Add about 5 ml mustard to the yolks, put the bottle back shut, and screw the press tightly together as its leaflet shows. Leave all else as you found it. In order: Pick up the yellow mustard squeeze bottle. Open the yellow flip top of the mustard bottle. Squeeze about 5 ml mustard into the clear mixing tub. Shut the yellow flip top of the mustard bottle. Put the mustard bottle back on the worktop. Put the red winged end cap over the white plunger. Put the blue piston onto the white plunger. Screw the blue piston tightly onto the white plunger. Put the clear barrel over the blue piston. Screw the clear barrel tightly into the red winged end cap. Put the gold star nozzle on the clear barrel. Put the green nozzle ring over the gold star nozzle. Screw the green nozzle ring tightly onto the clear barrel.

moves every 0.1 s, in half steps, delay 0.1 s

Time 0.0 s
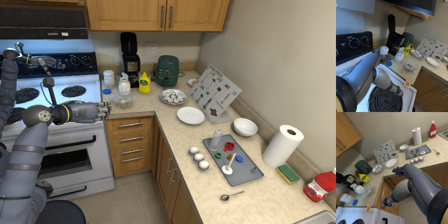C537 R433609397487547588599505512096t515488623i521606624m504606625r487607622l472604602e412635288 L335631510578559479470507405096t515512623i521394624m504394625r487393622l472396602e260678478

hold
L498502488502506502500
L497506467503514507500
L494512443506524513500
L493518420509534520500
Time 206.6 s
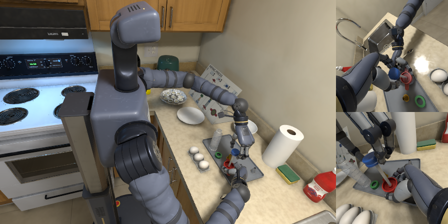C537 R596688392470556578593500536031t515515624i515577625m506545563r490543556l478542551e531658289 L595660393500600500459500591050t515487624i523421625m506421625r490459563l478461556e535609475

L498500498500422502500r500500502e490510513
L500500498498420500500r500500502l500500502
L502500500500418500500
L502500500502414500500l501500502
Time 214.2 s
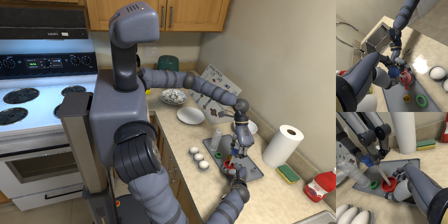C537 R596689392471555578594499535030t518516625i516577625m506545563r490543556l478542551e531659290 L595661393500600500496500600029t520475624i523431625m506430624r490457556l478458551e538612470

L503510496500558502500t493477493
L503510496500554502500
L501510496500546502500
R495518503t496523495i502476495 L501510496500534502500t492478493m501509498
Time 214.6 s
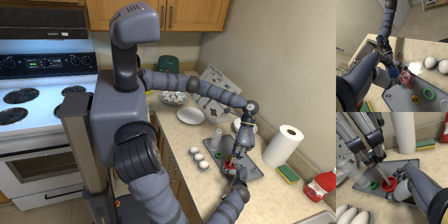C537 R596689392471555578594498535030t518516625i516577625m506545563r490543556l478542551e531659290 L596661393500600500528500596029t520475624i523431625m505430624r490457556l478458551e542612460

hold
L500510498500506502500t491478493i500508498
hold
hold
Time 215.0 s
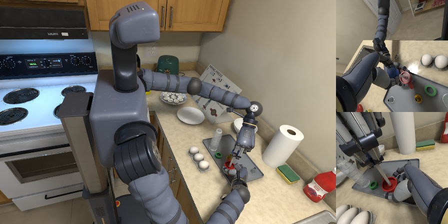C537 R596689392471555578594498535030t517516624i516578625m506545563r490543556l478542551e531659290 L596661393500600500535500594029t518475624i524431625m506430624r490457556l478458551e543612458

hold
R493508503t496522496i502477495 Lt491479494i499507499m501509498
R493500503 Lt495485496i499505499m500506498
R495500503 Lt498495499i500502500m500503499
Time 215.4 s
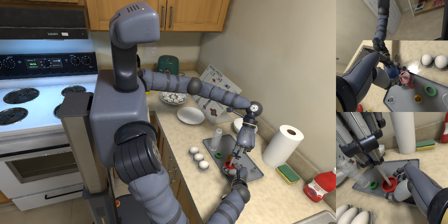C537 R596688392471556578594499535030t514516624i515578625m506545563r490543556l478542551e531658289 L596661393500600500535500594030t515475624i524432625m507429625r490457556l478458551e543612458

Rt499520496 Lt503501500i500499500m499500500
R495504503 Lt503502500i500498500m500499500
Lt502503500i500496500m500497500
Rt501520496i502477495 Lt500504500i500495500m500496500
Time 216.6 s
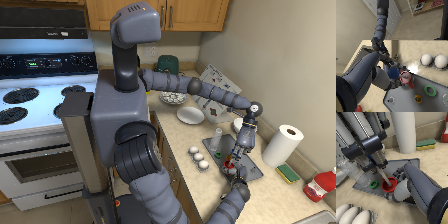C537 R596688392470556578593500536031t514515625i515577625m506545563r490543556l478542551e531658289 L596660393500600500535500594053t515487625i524419626m506419626r490459563l478460557e543612458

L500472502500498500500t500503500i500497500m500497500r500500502l501500502
L496472516500490500500r500500502
L491476533500478500500e482486556
L483480564500458500500r500501501l500501501e462490594
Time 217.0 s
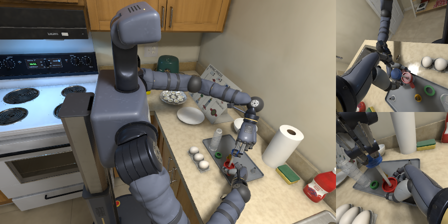C537 R596688392470555578593500536031t515515625i515577625m506545563r490543556l478542551e531658289 L594654398500600500523500597058t515490625i524416626m506416626r490459565l479460559e541609464

L473486589500442500500r500501501e438490622
L468494598500434500500e422492624
L468502598500432502500
L470516595500432502500
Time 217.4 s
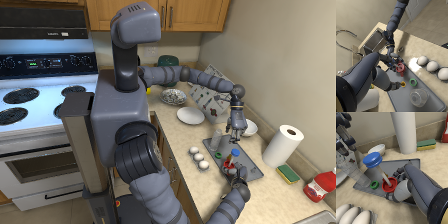C537 R596688392470556577593500536031t515515625i515577625m506545563r490543556l478542551e531658289 L588652417500600500480500598059t515490625i524416626m506416626r490460566l478461560e525607490

L473524587500438500500
L479530562500456500500
L487534534500476502500
L496524514500490502500
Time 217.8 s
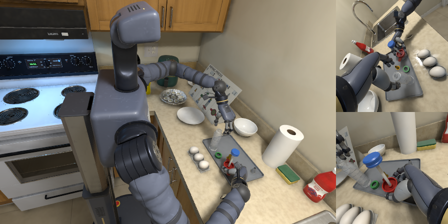C537 R596688392470556577593500536031t515515625i515577625m506545563r490543556l478542551e531658289 L584659431500600500448500585059t515490625i524416626m506416626r490460566l478461560e511608501

hold
L502500498
Rt500521496i502479496
hold
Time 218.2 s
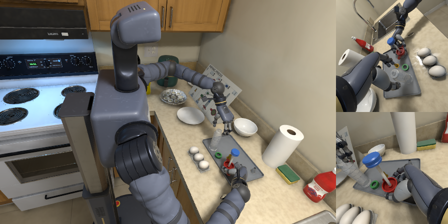C537 R596688392470556578593500536031t515515625i515577625m506545563r490543556l478542551e531658289 L584660431499600500447500585059t515490625i524416626m506416626r490460566l478461560e511608501

hold
L500510500
L500522502500500498500
L500532502e496508501
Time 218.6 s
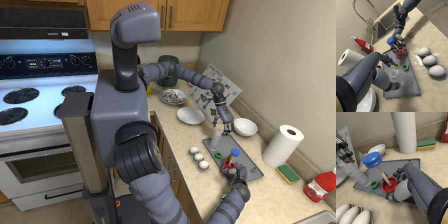C537 R596688392470556578593500536031t515515625i515577625m506545563r490543556l478542551e531658289 L584662431500600500447500585059t515490625i524416626m506416626r490460566l478461560e511610501

L500536502e498508500
L500534500
L500526500m500501500
L502516500t500492500i499508500m500510500
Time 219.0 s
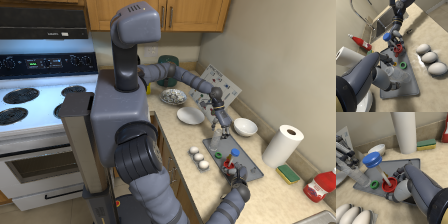C537 R596688392470556578593500536031t515515625i515577625m506545563r490543556l478542551e531658289 L584669431500600500447500585059t515490625i524416626m506416626r490460566l478461560e511612501

Lt500489500i499511500m500512500
L500502500t500489500i500511500m500512500
Lt500495500m500506500
Lt500498499i500502499m500502499
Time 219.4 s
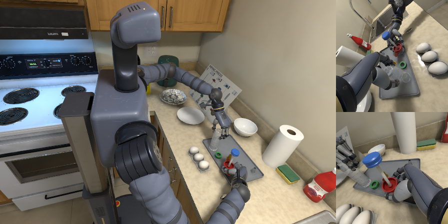C537 R596688392470556578593500536031t515515625i515577625m506545563r490543556l478542551e531658289 L584670431500600500447500585040t516482625i524427626m506427626r490460566l478461560e511612501

Lt500489498i499505499m500505498r500500498l501499498
Lt501481496i499508498m500508497r500500497
Lt501480496i499509498m500509497l501500497
Lt501479496i499511498m500512497r500500497l501500497
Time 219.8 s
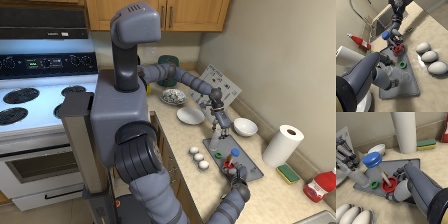C537 R596688392470556578593500536031t515515625i515577625m506545563r490543556l478542551e531658289 L584670431500600500447500585038t515481624i524428625m506427625r490460564l479461558e511612501

Lr500500497
Ll500500498
Lt502479495r500500497l500500498
hold
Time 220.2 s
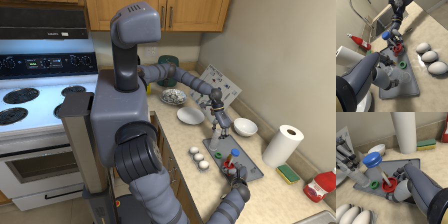C537 R596688392470556578593500536031t515515625i515577625m506545563r490543556l478542551e531658289 L584670431500600500447500585038t515481624i524428625m506428626r490460560l479461554e511612501

Lt502480496i499509498m500510497r500499497l500499498
hold
Lt501481496r500499498l500499498
Lt501482496r500499498l500499498
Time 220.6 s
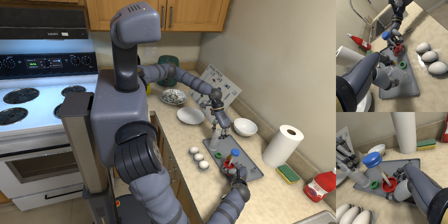C537 R596688392470556578593500536031t515515625i515577625m506545563r490543556l478542551e531658289 L584670431500600500447500585038t516481624i524428625m506428626r490459558l478460553e511612501

hold
Lr500499499l500499499
hold
hold
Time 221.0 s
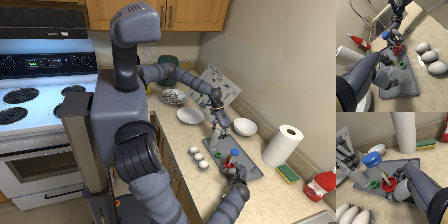C537 R596688392470556578593500536031t515515625i515577625m506545563r490543556l478542551e531658289 L584670431500600500447500585038t516481624i524428625m506428626r490458556l478458551e511612501

Lt502481496r499498499
hold
hold
hold
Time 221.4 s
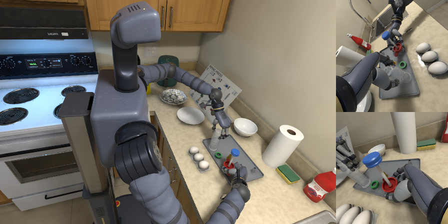C537 R596688392470556578593500536031t515515625i515577625m506545563r490543556l478542551e531658289 L584670431500600500447500585038t516481624i524428625m506428626r490457556l478458551e511612501

hold
hold
hold
hold
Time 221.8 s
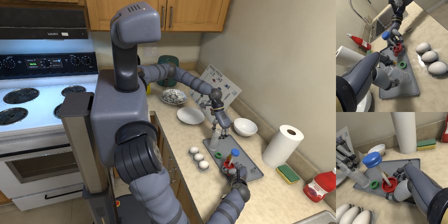C537 R596688392470556578593500536031t515515625i515577625m506545563r490543556l478542551e531658289 L584670431500600500447500585038t516481624i524428625m506428626r490457555l478458551e511612501

hold
hold
hold
hold
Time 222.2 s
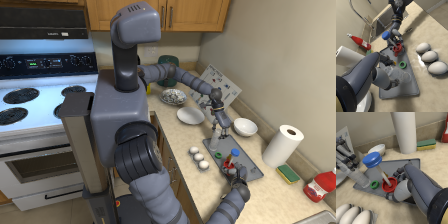C537 R596688392470556578593500536031t515515625i515577625m506545563r490543556l478542551e531658289 L584670431500600500447500585038t516481624i524428625m506428626r490457555l478458551e511612501

hold
hold
hold
hold
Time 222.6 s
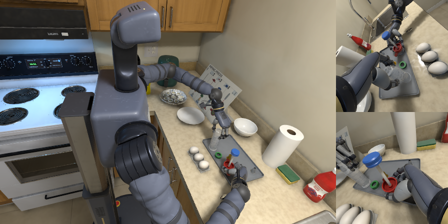C537 R596688392470556578593500536031t515515625i515577625m506545563r490543556l478542551e531658289 L584670431500600500447500585038t516481624i524428625m506428626r490457555l478458551e511612501

hold
hold
hold
hold
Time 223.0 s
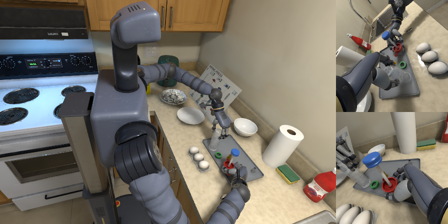C537 R596688392470556578593500536031t515515625i515577625m506545563r490543556l478542551e531658289 L584670431500600500447500585038t516481624i524428625m506428626r490457555l478458551e511612501

hold
hold
hold
L500486500
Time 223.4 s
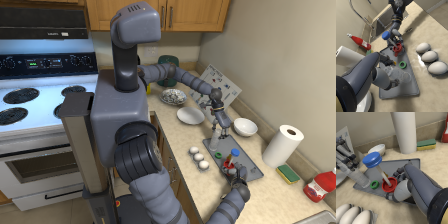C537 R596688392470556578593500536031t515515625i515577625m506545563r490543556l478542551e531658289 L584670431500600500447500585038t516481624i524428625m506428626r490457555l478458551e511612501

L500472498500498500500
L503460492500490498500
L507450483500478498500
L509434467500460500500
